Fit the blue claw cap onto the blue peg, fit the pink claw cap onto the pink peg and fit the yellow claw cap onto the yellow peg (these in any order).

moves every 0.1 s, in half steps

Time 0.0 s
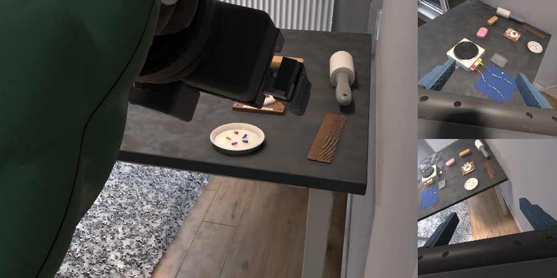C530 R505537339529559575589511456110e447565200 L410543491581556518516508402110e245493513

R502502504 L500504503
R500506510496502502500
R501512523488504506500
R502522546483508510500
R504536571480508511500 L501504506
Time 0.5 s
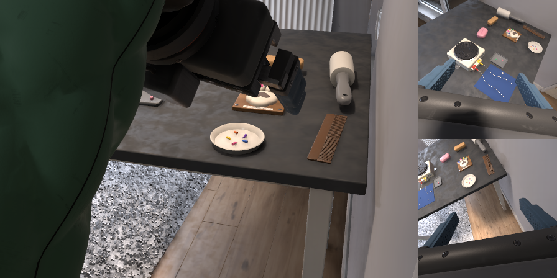C530 R505540345529566569587512452110e452565206 L410543491581556518516508402110e245494513

R503548590481508509500
R503554600483508507500
R503556600485508507500
R503558604485508507500
R505558604487508505500 L502504501
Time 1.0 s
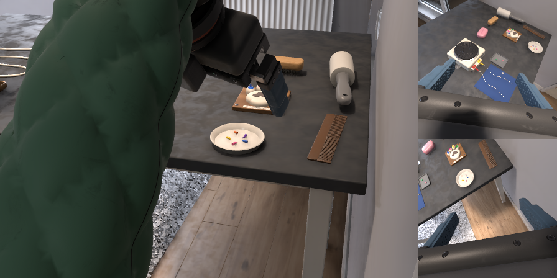C530 R506554370528577557583511445110e464571232 L410543491581556518516508402110e245493513

R504558606487508505500 L502504501
R504560603488506506500
R504558603489506505500
R503562604488506504500
R504562603488508504500
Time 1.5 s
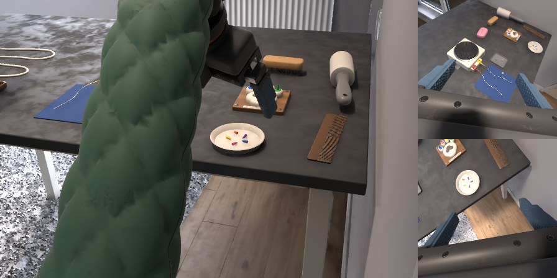C530 R508569397527584546579508439110e470576260 L410543491581556518516508402110e245493513

R504562598488508504500
R503566597487508505500 L500504503
R504568598487508505500
R504570598487508505500
R503570590485508504500
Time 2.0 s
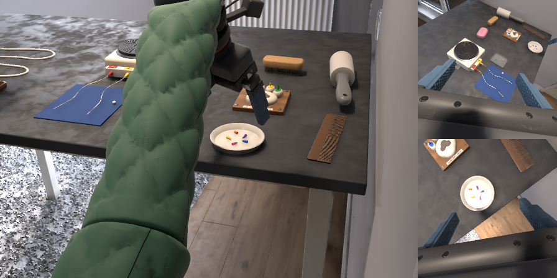C530 R509586422526591534574504433110e471577286 L410543491581556518516508402110e245493513

R502566577485510504500e488506580
R502560557488508504500e488510560
R501552540492504501500
R503536519496502499500
R503522510
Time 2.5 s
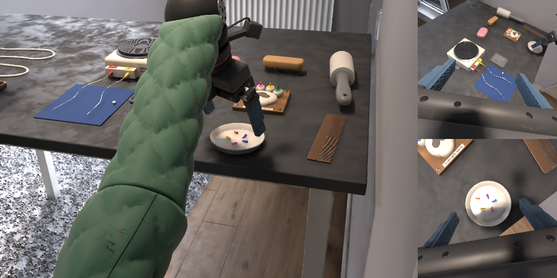C530 R509598432526593525570499429110e469578302 L410543491581556518516508402110e245493513

R502514504
hold
R500504503
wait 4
R502506504
hold
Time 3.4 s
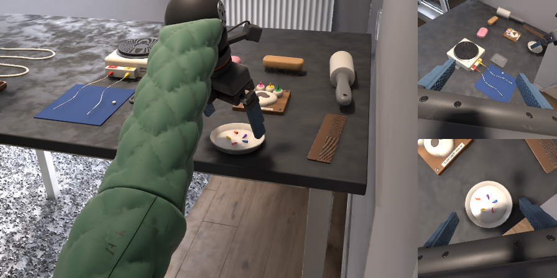C530 R509599433526593525570500429110e468579302 L410543491581556518516508402110e245494513

hold
R502504501
hold
R502504501500498500460
R502504501497490498460
R503502500493478493460
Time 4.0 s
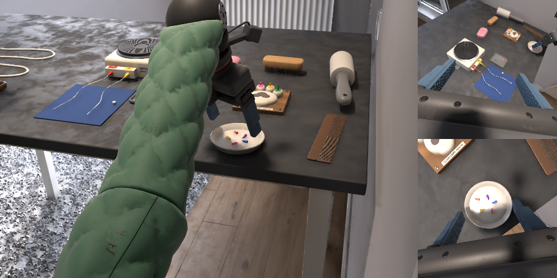C530 R509599433526593525574498433076e469579302 L410543491581556518516508402110e245493513

R506500499486462488460
R507500497481452485460
R508496499479444481460
R508496499473440479472
R511494498469440478500
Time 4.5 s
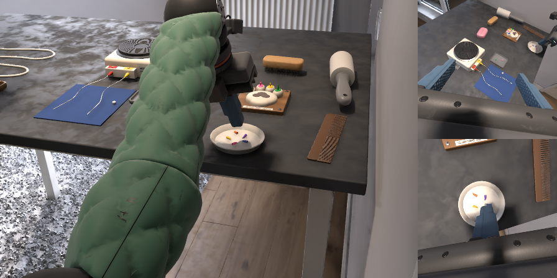C530 R511597432530593520594475475000e474569300 L410543491581556518516508402110e245493513

R514494498464440478500
R515496496460444477500
R512496496456448479500e519444515
R511496498452448478500e516444523
R509500501449452479500
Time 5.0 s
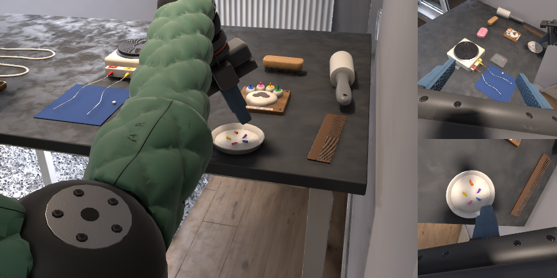C530 R514596430543590502585459534000e479554305 L410543491581556518516508402110e245493513

R509502501445456481500
R509504501441458483510
R508508503437460482500
R505514506437464485500e498434559
R504516505442470489500e495430563
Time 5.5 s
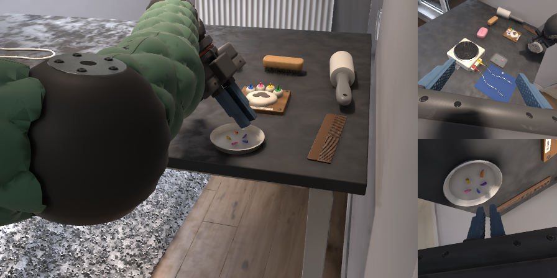C530 R516597430560576475559480578010e480539321 L410543491581556518516508402110e245493513

R505516503448476491500e492444558
R502522504460484494500e490458546
R502526504472490498500e491466533
R503520502e497480515
R500516503496498499500e501494498
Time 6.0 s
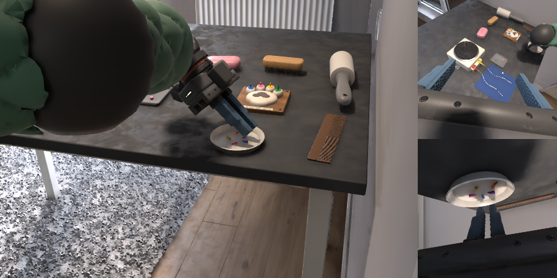C530 R516602431566565463549500587010e477528333 L410543491581556518516508402110e245494513

hold
R500506503
hold
hold
R499510502
R500516500
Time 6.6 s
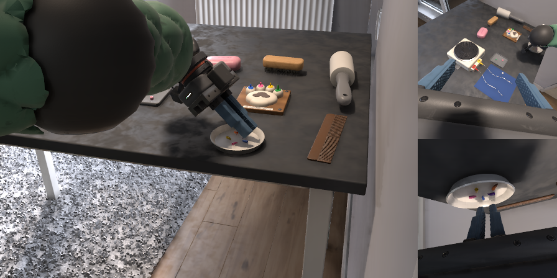C530 R516602431566565463549500587010e477529334 L410543491581556518516508402110e245494513

R500518500500502500500
R502516501
R500514503
R500514503
hold
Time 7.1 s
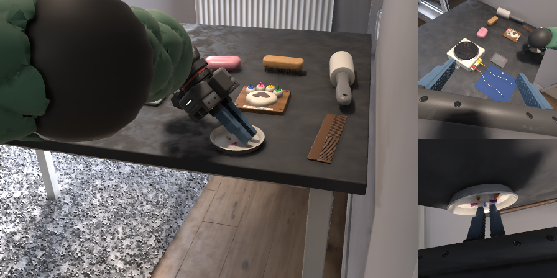C530 R516605430566565462550500587010e476530334 L410543491581556518516508402110e245494513

hold
hold
hold
R500504503499500502497
hold
R502504501500500500500
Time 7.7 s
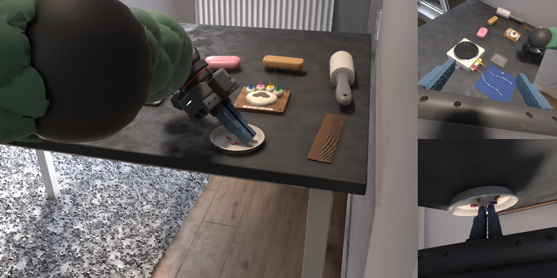C530 R516606430565565462550500587005e476531334 L410543491581556518516508402110e245494513

R502504501500500500497
hold
hold
hold
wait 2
R500504503504500508500
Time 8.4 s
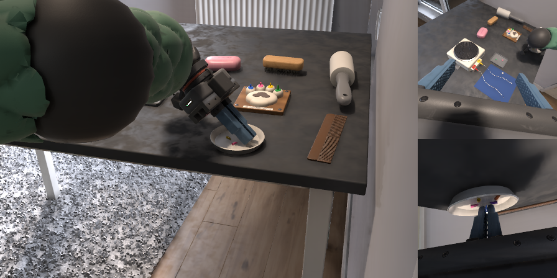C530 R516606430565565462550500587004e476531334 L410543491581556518516508402110e245494513

R502504501509500516500
R502502501514500525500
R500502503518500530500
R500504503520500534500
R500506503519500535500
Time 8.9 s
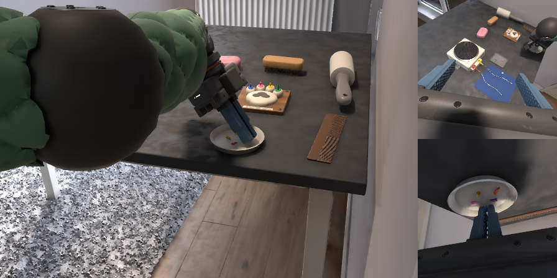C530 R516606430549582472550500587004e479532326 L410543491581556518516508402110e245494513

R499506504519500535500
R499508504519500535500
R499508502518500530500
R502506501513500524500
R500506503508500513500
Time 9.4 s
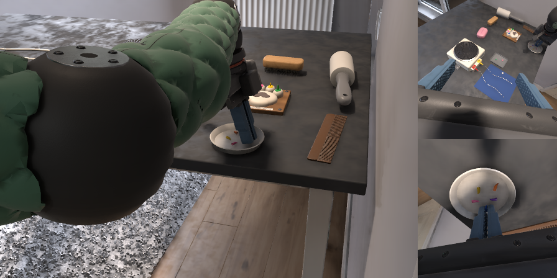C530 R516606431525596486550500587004e481537318 L410543491581556518516508402110e245494513

R500506503503500507510
R500506503500500500506
hold
R502502501
hold
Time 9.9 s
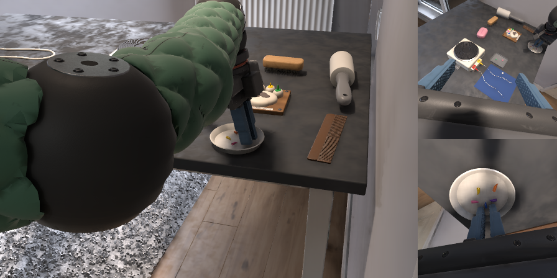C530 R516607431523597487550500587010e481537317 L410543491581556518516508402110e245493513

R502504501
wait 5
R500504503
hold
hold
R502502504496500492500
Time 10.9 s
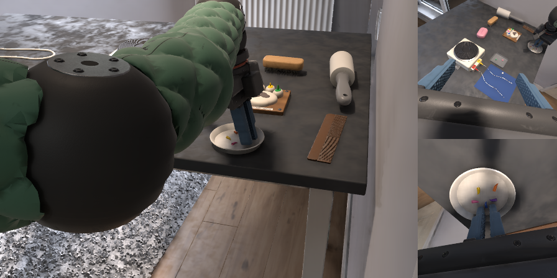C530 R516607431523597487550500587010e481537317 L410543491581556518516508402110e245493513

R503498502488500482500
R502494504481498467500
R502492504475498456500
R501494506473498452500
R499496504473500454500
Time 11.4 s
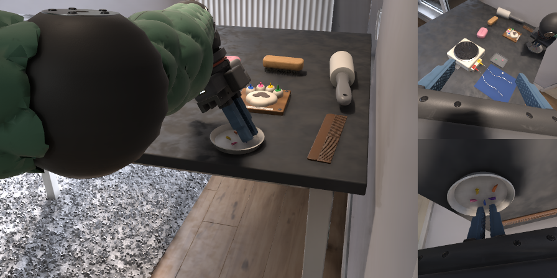C530 R516605431550582472549500587010e479531326 L410543491581556518516508402110e245493513

R500498503479500463500
R500500503484500474500
R500502503491500484500
R500502503496500492500
hold
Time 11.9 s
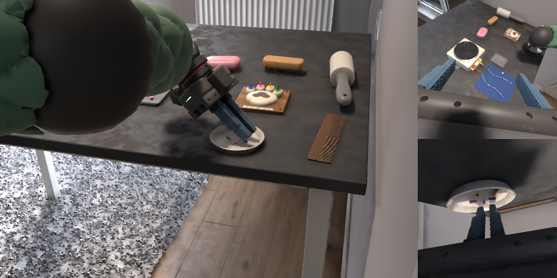C530 R516604431566566463549500587010e477529334 L410543491581556518516508402110e245494513

hold
hold
R499506502
R499510502
R499510502
R500508503
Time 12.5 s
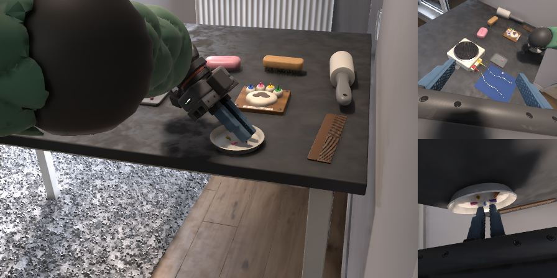C530 R516605431566566463549500587010e476529334 L410543491581556518516508402110e245494513

R500508503
R500512503
hold
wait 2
R502504501
R503504500
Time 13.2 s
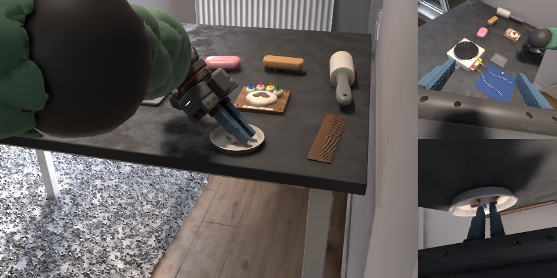C530 R516606431566566463549500587010e476530334 L410543491581556518516508402110e245494513

hold
hold
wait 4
R500506503500500500497
R500504503
hold
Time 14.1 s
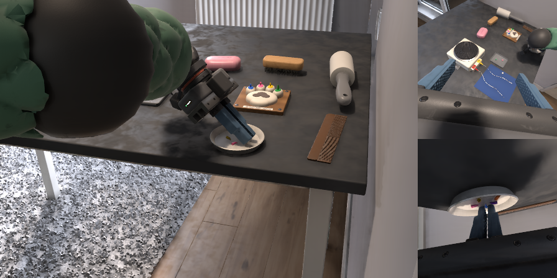C530 R516606431566566463549500587005e476530334 L410543491581556518516508402110e245494513

hold
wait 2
R503488507502500501500e506498485
R503474510508502503500e509494480
R503464519526508508500e515492464
R505468528544512514500
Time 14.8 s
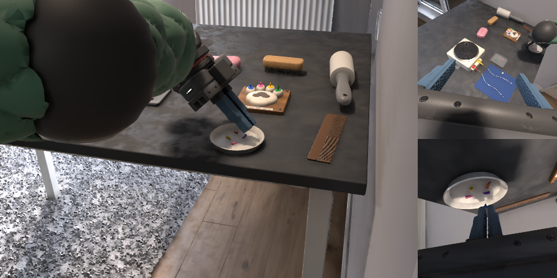C530 R516600433562572470552491585005e477529332 L410543491581556518516508402110e245493513

R507472539557516520500
R507478546559520524500
R507484553559522527500
R508486559561524528500
R506492565559526531500
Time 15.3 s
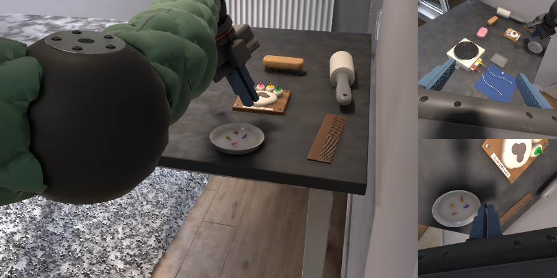C530 R518594446541591504572465561005e480535322 L410543491581556518516508402110e245493513

R506494568556528532500
R507500571555528536500
R505504569552528537500
R505508569552530541500
R503510568548530543500
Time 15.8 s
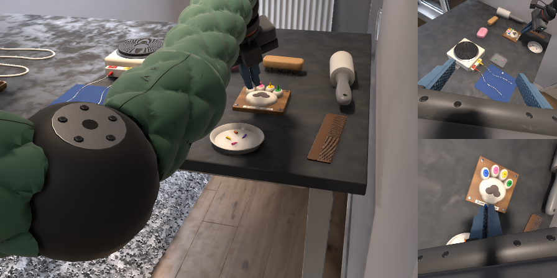C530 R519593463516590540594474523005e477548322 L410543491581556518516508402110e245493513

R503512556542528541500
R502514546537524538500
R501516533529520532500
R500514524520514524500
R500514517512508514500
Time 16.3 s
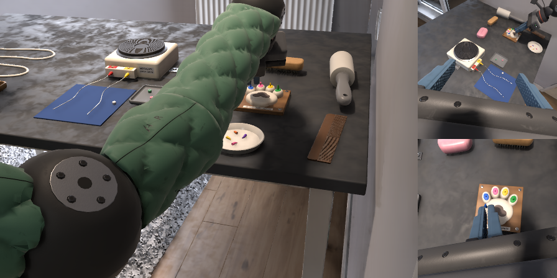C530 R520595471501580560600498501005e472560324 L410543491581556518516508402110e245493513

R499512512
hold
R500506503499500502500
hold
R503506502500500500500
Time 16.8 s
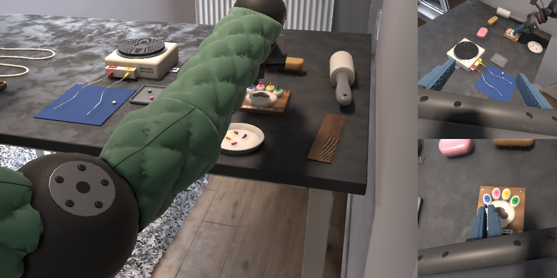C530 R519596472500579561600500501005e471561325 L410543491581556518516508402110e245493513

hold
hold
R500504507
R501506513497500500500
R501510520494500501500
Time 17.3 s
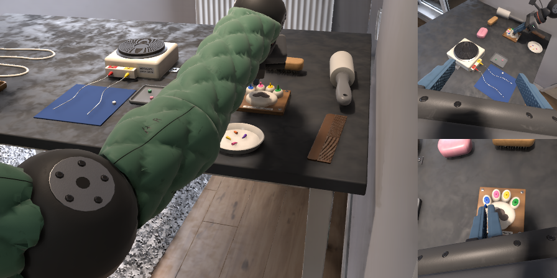C530 R519596474500579561600500501005e471561326 L410543491581556518516508402110e245493513

R501512523493500500500
R500518522493500500500
R501518520493500500500
R501520516
R501516513496500499500
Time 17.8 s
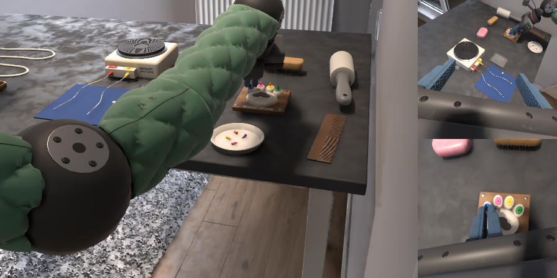C530 R519600478499582557600500501005e468558334 L410543491581556518516508402110e245493513

R502516504
R502508504
hold
hold
hold
R500506503497500500500
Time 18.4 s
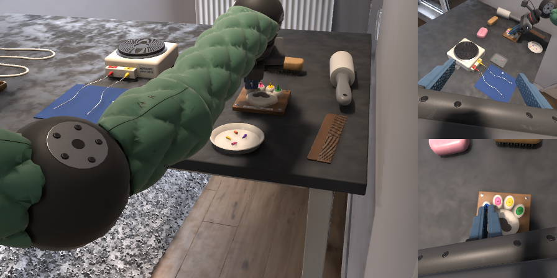C530 R519601478500583556600500501005e468558335 L410543491581556518516508402110e245493513

R500508503493500500500
R500508503486500500500
R500508503478500500500
R502506501473500501500
R502506501473500501500
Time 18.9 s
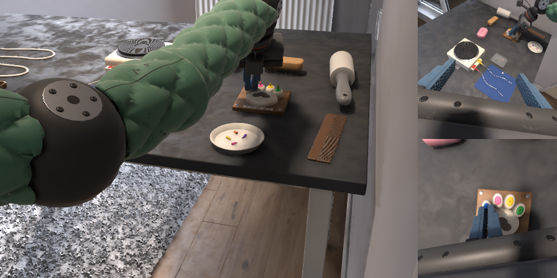C530 R519602478499591541600500501005e466552343 L410543491581556518516508402110e245493513

R503506500474500499500
R503506500478500500500
R503506500486500500500
R502506501491500499500
hold
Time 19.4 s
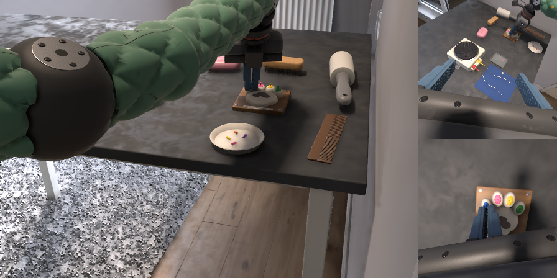C530 R519602478500596529600500501005e463546352 L410543491581556518516508402110e245493513

R502506501
hold
hold
R502506501500500500505
hold
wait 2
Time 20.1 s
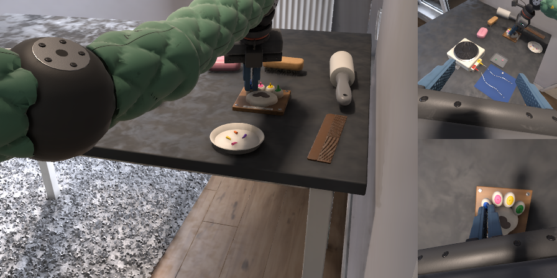C530 R519602478500596529600500501005e463546352 L410543491581556518516508402110e245493513

hold
hold
R500500503497500500500
R500494503
R500488507493500500500
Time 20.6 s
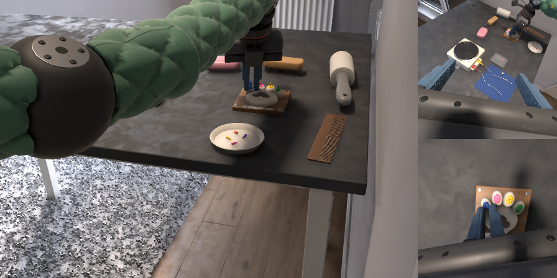C530 R520601478500596528600500501009e463545352 L410543491581556518516508402110e245493513

R502482511486500500500
R500482517483500500500
R502486518481500499500
R501496513483500500500
R499498509483500500500
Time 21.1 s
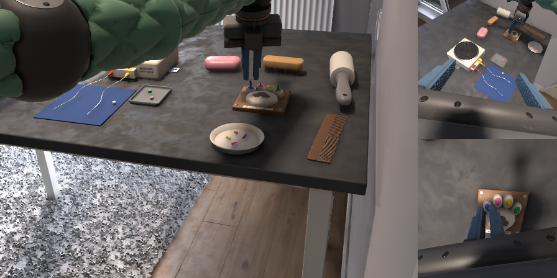C530 R519597481500599514600500501009e455536367 L410543491581556518516508402110e245493513

R500506503487502498500
hold
R503504502
hold
R502504504499500502491
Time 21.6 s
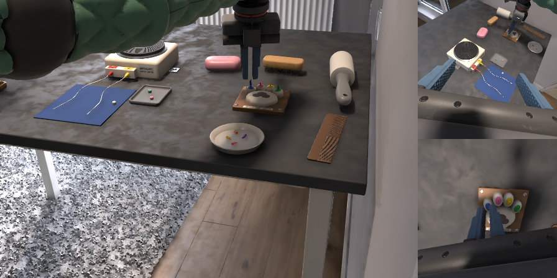C530 R519597480501600509600499500009e451533372 L410543491581556518516508402110e246493513

R501504506
hold
hold
R502508504
R502512504
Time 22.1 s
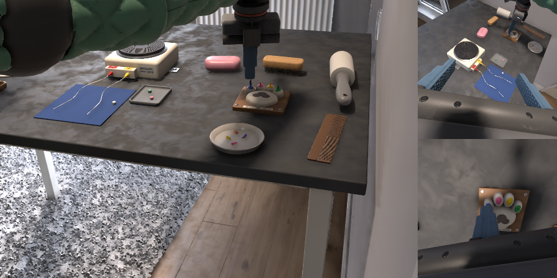C530 R519597480500600508600500500000e450533373 L410543491581556518516508402110e245493513

R502514504
R503512502
R502510501
R503508500
R503508500
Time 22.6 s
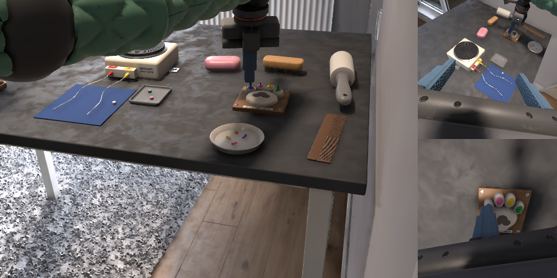C530 R519599480500600509600500501000e451534372 L410543491581556518516508402110e245493513

R504510498500500500500
R501514498
R500518500
R502520501
R502522501
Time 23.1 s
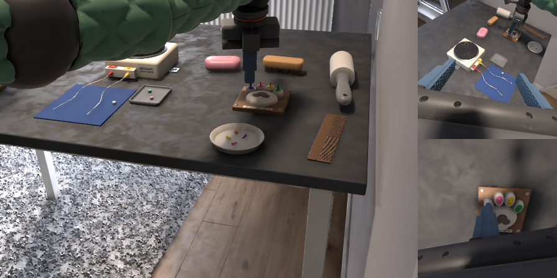C530 R519599479500600510600499501000e452535370 L410543491581556518516508402110e246493513

R502524501
hold
R502520501
R502516501
R502514501
R502512501
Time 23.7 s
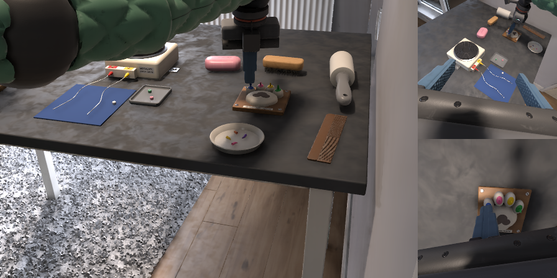C530 R519599479500600510600500501000e452535370 L410543491581556518516508402110e246494513

R502510501 L500502503
hold
hold
hold
R499512502
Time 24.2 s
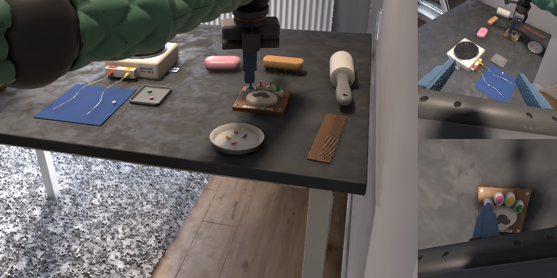C530 R519599479500600509600500501000e452535370 L410543491581556518516508402110e246493513

R497514500
R498514499
R501514498
R506514499
R507514500
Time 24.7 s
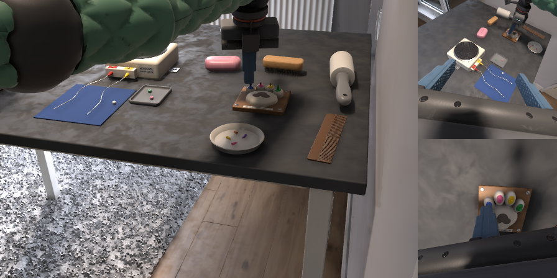C530 R519599479500600509600499501000e453536369 L410543491581556518516508402110e245493513

R508514503
R505514506
R503512510
R500512510
R498512510
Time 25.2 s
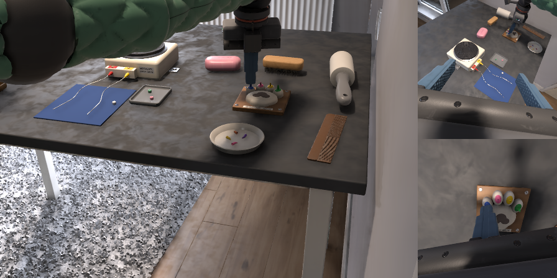C530 R519599479500600509600500501000e451535372 L410543491581556518516508402110e246494513

R496512509
R495512507
R495512504 L500504503
R498514503
R502518504
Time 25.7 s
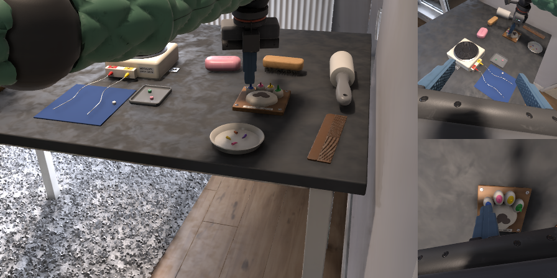C530 R519599479501600509600499501000e453535370 L410543491581556518516508402110e245493513

R504520505
R501520506
R501516506 L502504504
R501512506
R501508506
